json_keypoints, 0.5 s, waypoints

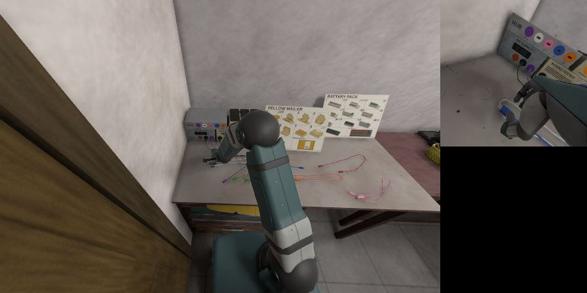R 562 247 23, -3 22 -97, 99 12 0, 15, tips 17 26 106, 17 68 108, 6 44 74. Base. Camera 19 176 757, 68 3 -74, 4 -100 0
{"arm": {"points": [565.4, 220.1, 139.7, 544.6, 244.7, 22.8, 579.3, 248.9, 22.7], "thumb": [17.2, 25.9, 106.0], "index": [17.1, 68.2, 107.7], "middle": [6.4, 43.6, 74.4]}, "base": [0.0, 0.0, 0.000]}

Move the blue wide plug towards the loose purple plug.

{"arm": {"points": [565.8, 233.3, 115.2, 544.7, 250.4, -2.9, 578.0, 257.0, -3.0], "thumb": [17.2, 27.9, 106.0], "index": [17.0, 65.7, 107.7], "middle": [6.3, 43.5, 73.6]}, "base": [0.4, 0.0, -0.001]}
